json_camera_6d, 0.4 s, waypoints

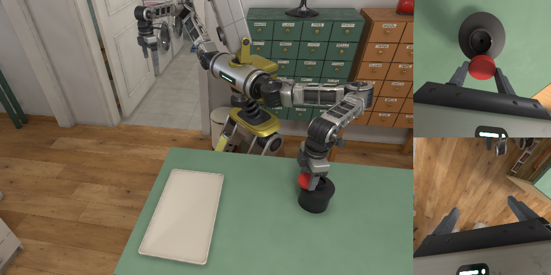R -270 -382 1331, 4 79 62, 55 50 -67, 110. L 331 135 895, 6 75 66, 8 65 -75, 58. Base. Camera 816, -4 -79 -62
{"right": {"position": [-0.270, -0.382, 1.331], "rotation": [0.832, -0.370, 0.413, 0.553, 0.495, -0.670], "gripper": 0.110}, "left": {"position": [0.331, 0.135, 0.895], "rotation": [0.995, -0.095, 0.018, 0.076, 0.652, -0.755], "gripper": 0.058}, "base": [0.000, 0.000, 0.000]}

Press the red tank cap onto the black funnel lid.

{"right": {"position": [-0.270, -0.383, 1.331], "rotation": [0.832, -0.370, 0.413, 0.553, 0.495, -0.670], "gripper": 0.110}, "left": {"position": [0.347, 0.136, 0.901], "rotation": [0.995, -0.094, 0.018, 0.076, 0.653, -0.754], "gripper": 0.047}, "base": [-0.001, 0.000, 0.000]}
